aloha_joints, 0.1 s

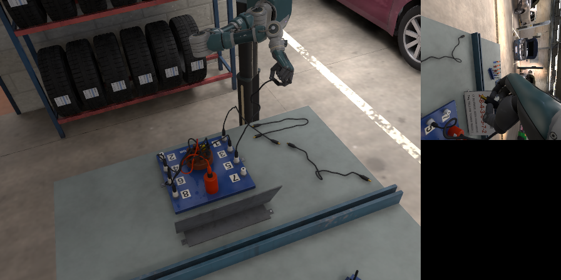R joints 85 107 -69 135 57 -87 17, 346 -475 382, -12 -59 -80, 99 -8 -9, 4, tips 18 32 107, 18 58 109, 6 45 62, -10 43 55, -22 42 50. Torso joints 862. Base. Camera 943 -1622 1283, -48 55 -68, 80 59 -9
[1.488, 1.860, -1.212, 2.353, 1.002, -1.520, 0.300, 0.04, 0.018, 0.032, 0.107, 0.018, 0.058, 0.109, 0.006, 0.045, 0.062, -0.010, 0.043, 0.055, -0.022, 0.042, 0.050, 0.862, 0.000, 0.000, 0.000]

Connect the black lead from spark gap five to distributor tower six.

[1.489, 1.870, -1.215, 2.352, 1.004, -1.510, 0.294, 0.00, 0.017, 0.035, 0.104, 0.020, 0.047, 0.102, 0.006, 0.045, 0.063, -0.011, 0.043, 0.056, -0.022, 0.042, 0.050, 0.863, -0.007, -0.009, -0.012]
